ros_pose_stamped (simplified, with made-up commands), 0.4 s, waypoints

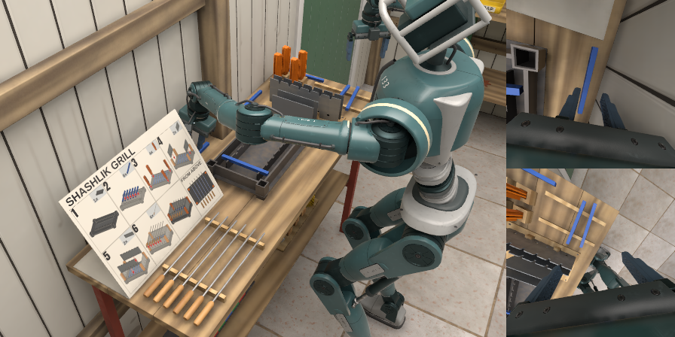R 309 -360 223, 0 0 -100, -76 -65 0, 110. L 652 182 67, 22 2 -98, 98 3 22, 37. Base. Camera -136 1127 1041, 38 -64 -67, -86 -52 0
right_pose: {position: {x: 0.3088, y: -0.3603, z: 0.2231}, orientation: {x: -0.907, y: 0.421, z: 0.000, w: 0.000}}
right_gripper: {position: 0.1100}
left_pose: {position: {x: 0.6516, y: 0.1819, z: 0.0672}, orientation: {x: 0.692, y: 0.714, z: 0.083, w: 0.072}}
left_gripper: {position: 0.0375}
base: {forward: 0.0000, left: 0.0000, turn_left: 0.000}

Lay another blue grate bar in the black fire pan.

right_pose: {position: {x: 0.3088, y: -0.3602, z: 0.2231}, orientation: {x: -0.907, y: 0.421, z: 0.000, w: 0.000}}
left_pose: {position: {x: 0.6514, y: 0.1817, z: 0.0160}, orientation: {x: 0.695, y: 0.710, z: 0.083, w: 0.073}}
left_gripper: {position: 0.0194}
base: {forward: -0.0001, left: 0.0000, turn_left: 0.000}
